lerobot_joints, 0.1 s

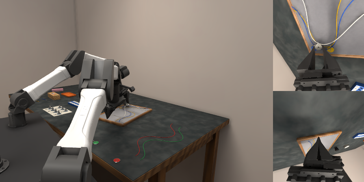R joints 50 67 34 49 86 35, 425 184 50, 28 42 -86, -31 89 33, 0. L joints -8 63 43 54 94 93, 651 347 41, 33 11 -94, -92 -17 -34, 24. Camera -28 -618 394, 60 77 -23, 79 -61 1
{"right_j1.pos": 49.7, "right_j2.pos": 66.7, "right_j3.pos": 34.0, "right_j4.pos": 49.1, "right_j5.pos": 86.5, "right_j6.pos": 35.3, "right_grip.pos": 0, "left_j1.pos": -7.8, "left_j2.pos": 62.7, "left_j3.pos": 43.2, "left_j4.pos": 54.3, "left_j5.pos": 93.7, "left_j6.pos": 92.6, "left_grip.pos": 32}

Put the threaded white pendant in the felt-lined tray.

{"right_j1.pos": 49.7, "right_j2.pos": 65.4, "right_j3.pos": 37.0, "right_j4.pos": 47.0, "right_j5.pos": 86.6, "right_j6.pos": 35.6, "right_grip.pos": 0, "left_j1.pos": -7.8, "left_j2.pos": 62.9, "left_j3.pos": 43.2, "left_j4.pos": 54.1, "left_j5.pos": 93.7, "left_j6.pos": 92.7, "left_grip.pos": 30}
